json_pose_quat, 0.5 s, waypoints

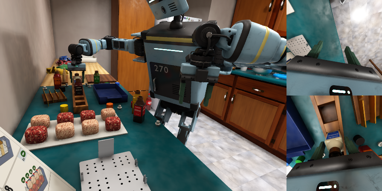R 329 -576 86, 0 -1 -100, 87 -50 1, 62. L 416 261 198, 0 0 -100, -52 86 0, 72. Base. Camera 931 416 378, -77 -55 -32, -60 80 7
{"right": {"position": [0.329, -0.576, 0.086], "rotation": [0.007, 0.865, 0.502, -0.002], "gripper": 0.062}, "left": {"position": [0.416, 0.261, 0.198], "rotation": [0.002, 0.268, -0.963, 0.001], "gripper": 0.072}, "base": [0.000, 0.000, 0.000]}

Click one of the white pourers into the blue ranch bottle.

{"right": {"position": [0.352, -0.566, 0.176], "rotation": [0.005, 0.812, 0.583, -0.003]}}
